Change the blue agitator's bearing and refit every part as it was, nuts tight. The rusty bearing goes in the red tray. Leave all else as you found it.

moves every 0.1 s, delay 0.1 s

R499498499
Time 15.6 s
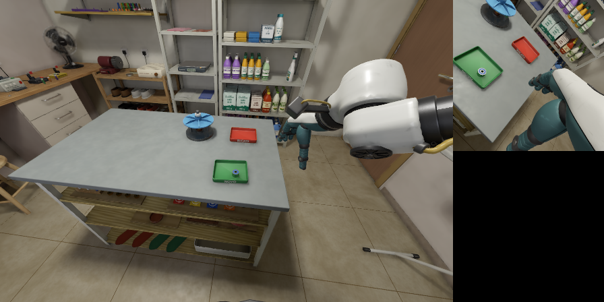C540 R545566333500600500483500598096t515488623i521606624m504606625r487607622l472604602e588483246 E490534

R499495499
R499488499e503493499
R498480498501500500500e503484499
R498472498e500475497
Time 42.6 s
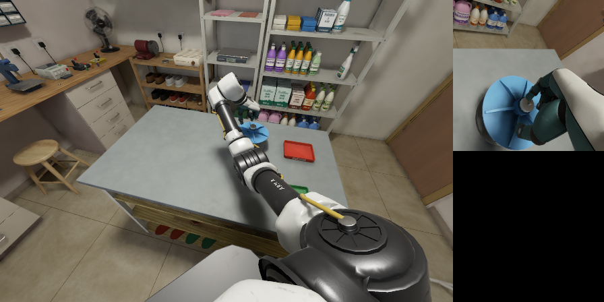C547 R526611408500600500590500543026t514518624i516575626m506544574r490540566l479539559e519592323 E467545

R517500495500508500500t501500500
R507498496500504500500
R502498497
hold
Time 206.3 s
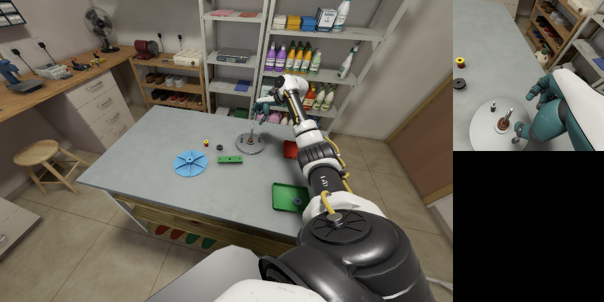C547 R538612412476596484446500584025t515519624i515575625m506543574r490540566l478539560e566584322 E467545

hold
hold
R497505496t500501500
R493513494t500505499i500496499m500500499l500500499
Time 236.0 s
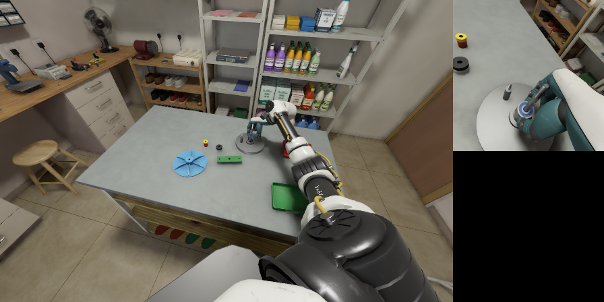C547 R533636409475596484445500584011t515528624i515565625m507545563r490543556l478542551e563594317 E467545

R499498498
Rt500510497i501490497
Rt500502500i500498500
Rt500498500i500502500
Rt500496500i500504500
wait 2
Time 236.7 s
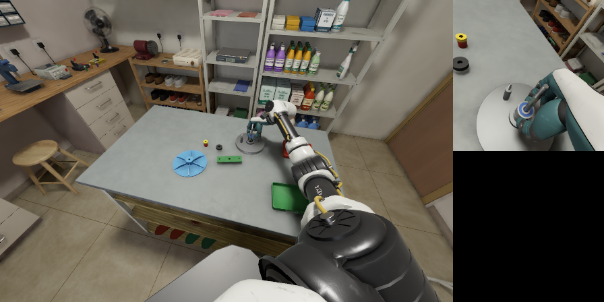C547 R533636409476596484445500584015t515526624i515567625m507545563r490543556l478542551e563594317 E467545

Ri500502500m500499505r500499502l500500502
Rm500499506r500498506l501498505
Rm500500506r500498504l500499503
Rm500500506r500497504l501498505
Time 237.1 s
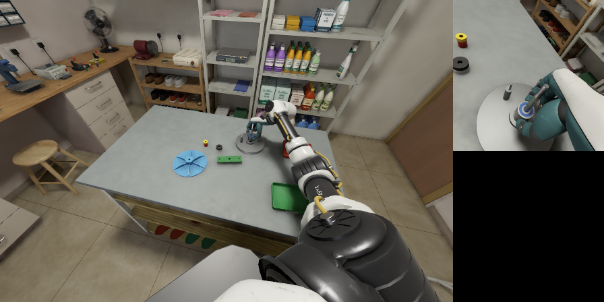C547 R533636409476596484445500584018t515524624i515570625m507544568r490541560l478540554e563594317 E467545

R500496498m500500502r500498504l501499504
R500493498m499500502l501499503
R499489499t500499501m499500502l500500502
R499487499501500500500r500501502
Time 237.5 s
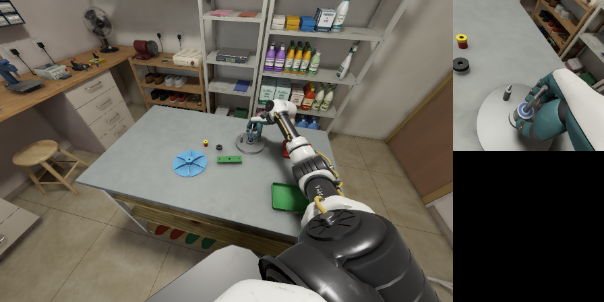C547 R533635409476596484445500584018t515524624i515571625m506544571r490539564l479539559e564594317 E467545

R500488499m500500502
hold
Rm500500501
R499498498
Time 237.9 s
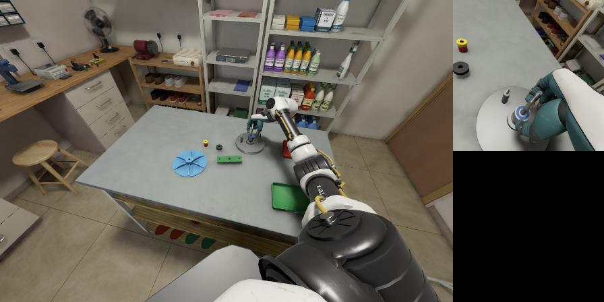C547 R533632409476596484445500584019t515523625i515571625m506543574r490540566l478539559e565593317 E467545

hold
Rt500505500i500496500
Rt500507500i500495500
Ri500495500
Rt500506500i500495500
Ri500495500
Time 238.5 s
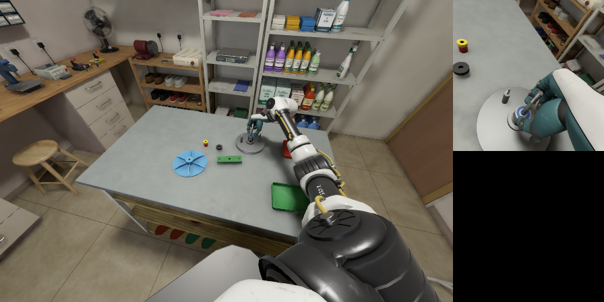C547 R533632409476596484445500584011t515529625i515567626m506543574r490540566l478539559e565593317 E467545

Rt501508498i501492498
Rt500501500i500497500
Rt500499500
hold
hold
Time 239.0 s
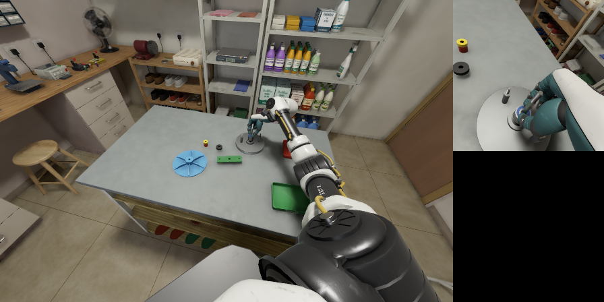C547 R533632409476596484445500584005t515532624i515561626m506543574r490540566l478539559e565593317 E467545

hold
R499501499
R499505499
R499508498
R500509498
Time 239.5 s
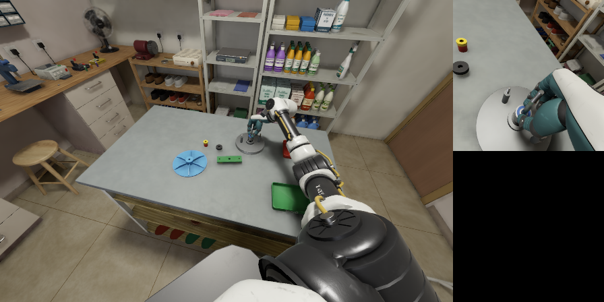C547 R532633409475596484445500584005t516532625i516561626m506543574r490540566l478539559e564593317 E467545

R500513498
R499517498
R499519498t497501500i500501500
R499520498
